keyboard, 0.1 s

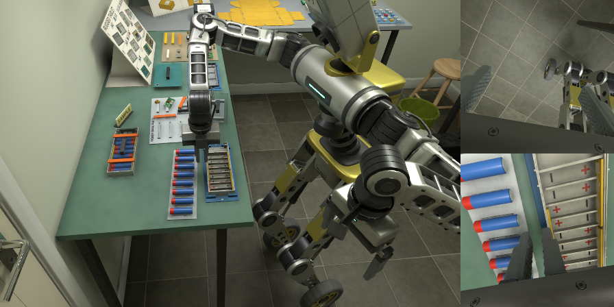R -72 739 772, 0 100 -1, 99 0 11, 14. L 237 563 350, 0 100 0, -46 0 89, 110. Base. Camera 1623, 2 68 73, 100 -2 0

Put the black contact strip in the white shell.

R> a6 w27
